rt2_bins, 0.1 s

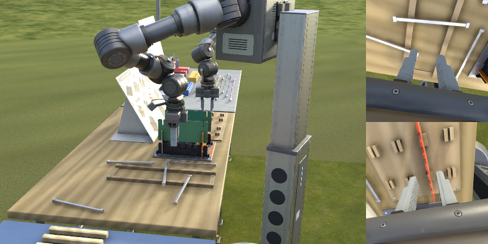R 361 -236 106, -1 0 -100, -93 -38 1, 31. L 226 299 147, 0 0 -100, 35 -94 0, 33. Base. Camera -553 1608 708, 47 -83 -31, -87 -50 1

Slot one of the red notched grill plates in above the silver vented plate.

0 128 128 128 128 128 128 182 128 128 128 128 128 128 178 128 128 128
